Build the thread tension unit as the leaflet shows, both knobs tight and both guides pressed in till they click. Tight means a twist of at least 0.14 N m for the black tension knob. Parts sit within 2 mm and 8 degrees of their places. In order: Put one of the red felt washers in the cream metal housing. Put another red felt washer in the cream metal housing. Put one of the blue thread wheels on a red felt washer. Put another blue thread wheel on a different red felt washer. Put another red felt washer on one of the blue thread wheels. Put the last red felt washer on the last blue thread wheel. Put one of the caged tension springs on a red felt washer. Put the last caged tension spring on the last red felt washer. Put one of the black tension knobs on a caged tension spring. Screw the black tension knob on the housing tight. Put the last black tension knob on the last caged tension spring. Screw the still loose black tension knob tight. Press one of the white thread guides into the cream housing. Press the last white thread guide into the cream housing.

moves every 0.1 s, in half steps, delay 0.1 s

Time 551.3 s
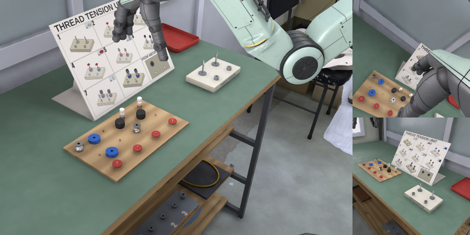C536 R485601453500600500422500563115t519487648i527625649m505626650r484626645e573602449

hold
Rm500498500
Ri497500500m500477498r500488501
Ri495500500m501448482r500451492
Ri493500499m502435455r502430465
Rm502452449r503439437
Rm502479463r504471444
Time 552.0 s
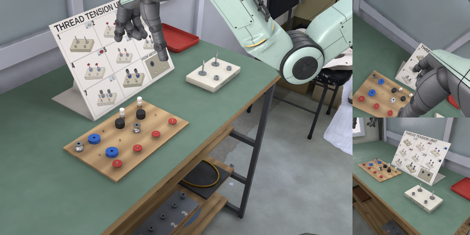C536 R485601453500600500422500563087t519487648i521622649m506563620r483564625e573602449

Rm501495485
Rm501498492r500500491
Ri499500500m500499494
R506512501500502502500t500503501i500497500
R512534502497504504500t500507501i500494500
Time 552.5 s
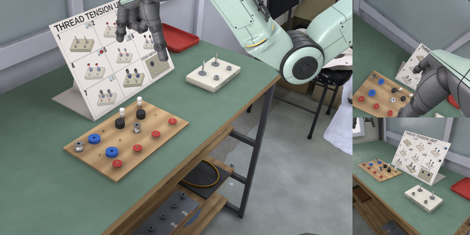C536 R485601453500600500422500563080t520487647i519620650m508552590r487549580e573602449

R520554504492510509500t500510501i500491500
R527570507489516514500t500511501i500491500
R531578508487520518500t500510500i500490500
R531578506486522520500t500511500i500489500
R530574505486522520500t500510500i500489500
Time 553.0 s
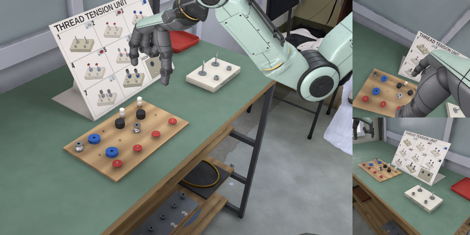C536 R491618455487599492432497573058t520502649i520606650m508552589r487549580e587614451

R530572505484522520500t500510500i500490500
R530574505484524520500t500510500i500496500
R530574505484524520500t500499500
R530576505486522520500t500508499i501489499m500500498r500500498
R530580503487520518500t500500499i500498500m500501500r500500499
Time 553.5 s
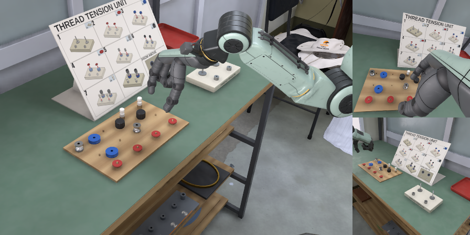C536 R498638456466592483450498587042t520513649i520596650m508552589r487549580e608627455

R528574503489516514500t500504500
R522560504494510511500t500502500m500500501r500500501
R514538502497506506500
R506516501
hold
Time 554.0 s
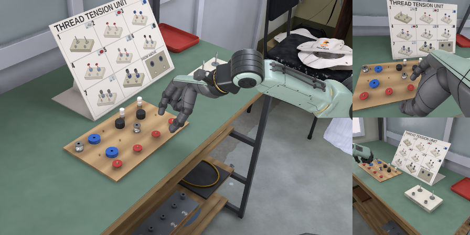C536 R503654456455587481460500592036t520518649i520594650m508552589r487549580e625632457

hold
R498500500
R484514499t500504500i500496500
R468530498t500507500i500493500
R456542496t500510500i500490500
R450546495t500504499i500495499r500500499
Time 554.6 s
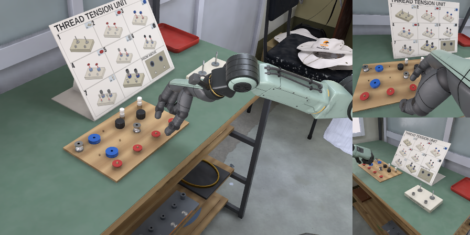C536 R500657456455587481460500592031t520521649i520591650m508552589r487549580e622632457

R454540496t501515497i502484497m500500497r500500497
R466532498t500499500i500498500m500500501r499500500
R484518499t499501501i499500501r500500501
R496504499t500503500i500497500m500500501r500500501
Rt501518496i502481495m500500497r500500497
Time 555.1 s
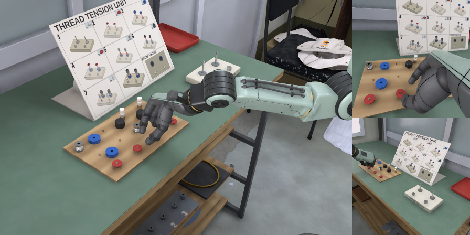C536 R489667455455587481460500592018t520529648i520581650m508552589r486549579e615629456

Rt500500501i500501500m500501500r500500501
R498502500r500500501
R485514493
R472526487m500500501
R476532488t500498500
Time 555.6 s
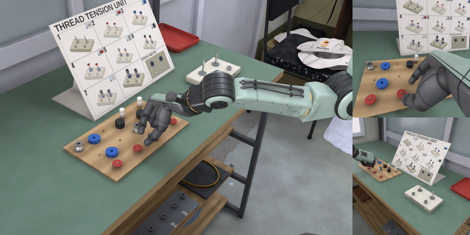C536 R488668455455587481460500592017t520531649i520581650m508553589r487549580e613629455

R485530493
R496518499
R500504500500500500500
hold
hold
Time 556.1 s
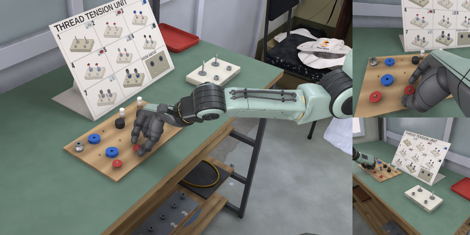C536 R484674453455587481460500592019t519530649i520582650m508553590r487549580e610628454

R500500500
hold
R502502502
hold
R500504500
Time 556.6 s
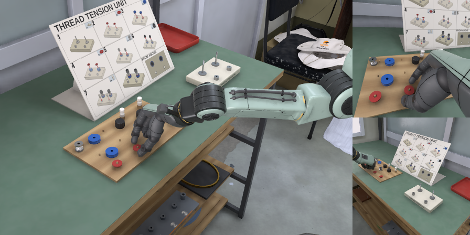C536 R484675453455587481460500592019t519530649i520582650m508553590r487549580e610628454

hold
R500502500
R500502500
hold
R500504500
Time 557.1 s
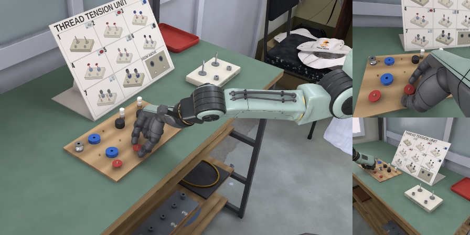C536 R484675453455587481460500592019t520530649i520582650m508553590r487549580e610628454

R500506500
hold
R500500500
hold
Rt499500499
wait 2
Rt499500500
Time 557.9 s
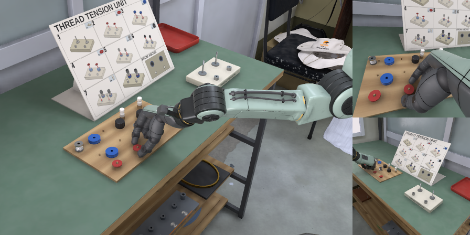C536 R484675453455587481460500592019t520530648i520582650m508553590r487549580e610628455

Rt499499500
Rt500502500i500497500
R500500502t500503500i500496500
Ri500496500
Rt500503500i500496500
Ri501496500
Rt500503500i501496500
Ri501496500
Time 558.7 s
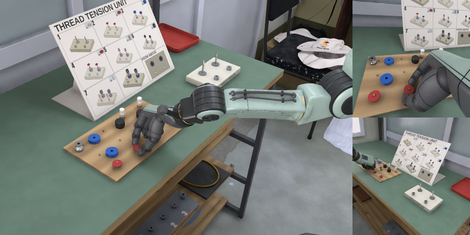C536 R484675453455587481460500592012t520533648i521577650m508553590r487549580e610628455

Rt500503500i500496500
Rt499500500i500499499m500500499r500500499
Rm500500498r500500498
Rm500500497
Rt500501500i500499500r500500498
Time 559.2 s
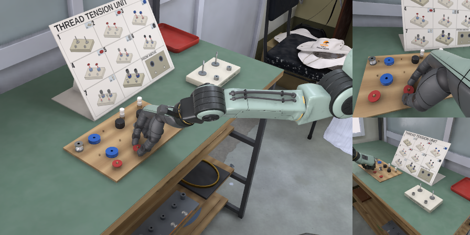C536 R484675453455587481460500592011t520534648i521575650m508553588r487549578e610628455

R500490500
R500476500
R510462512500502500500m500500499
R525454531500506500500t500502500
R541460552500510500500
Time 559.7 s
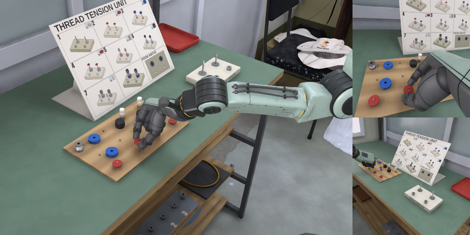C536 R486669455455587481461500592011t520533649i521575650m508553586r487549577e611628455

R555470569500514500500
R561478578500518500500i500498500
R563484580500522500500
R565488581500524500500
R565488581500526498500t500503499
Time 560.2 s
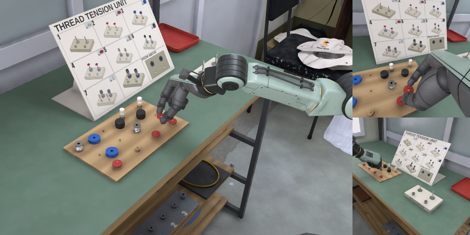C536 R501662475452587488477500597011t520534649i521574650m508553586r487549577e622632460

R565486581502528498500
R565486581502528498500
R565488581500528500500t500502500
R564488583500528500500
R565486581502526498500
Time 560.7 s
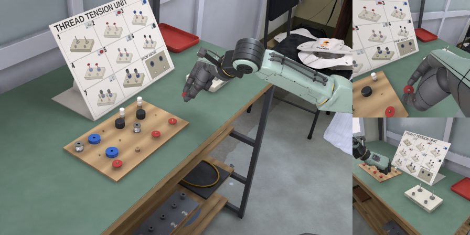C536 R519658498451587500502501600010t520534649i521575650m508553586r487549577e632634463

R565486581502526498500
R564486583500524498500
R564488583500524498500
R561488580502522500500
R558488573502518500500
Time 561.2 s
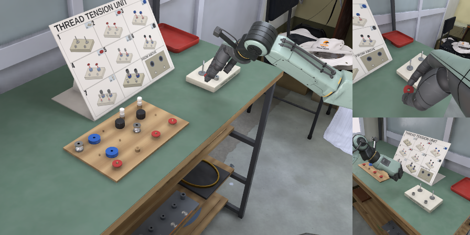C536 R536654521452587511524501597010t519534649i521575650m508553586r487549577e638635464

R552490562502512498500
R540492550502508498500
R525494531
R510498514
R502500502500502500500
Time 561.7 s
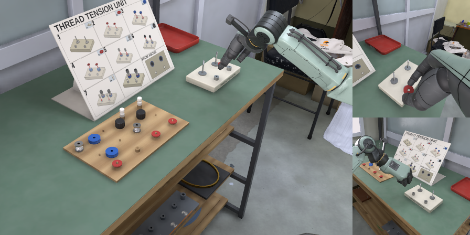C536 R547651534453587515531500595010t519534649i521575650m508553586r487549577e642635465

hold
hold
R494502511
R483506527
R472508544
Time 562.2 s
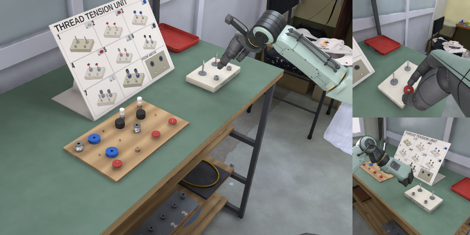C536 R546652536454587515532500595010t519534649i521575650m508553586r487549577e641635465

R463510556
R460512562
R463514560
R469516547502502500500
R478518533
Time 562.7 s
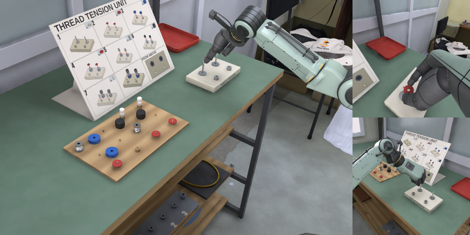C536 R536655551454587515532500595010t519534649i521575650m508553586r487549577e629633472

R489514518502500500500
hold
R500500500
hold
hold
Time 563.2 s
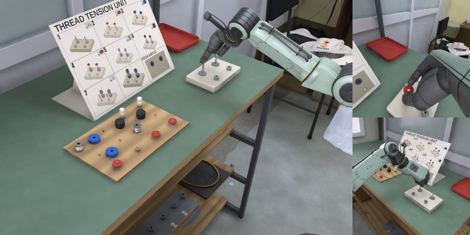C536 R534658555454587516532500595010t519534649i521575650m508553586r487549577e626632474

R500502500
R500504502
R500506502
R500508500
R500512500
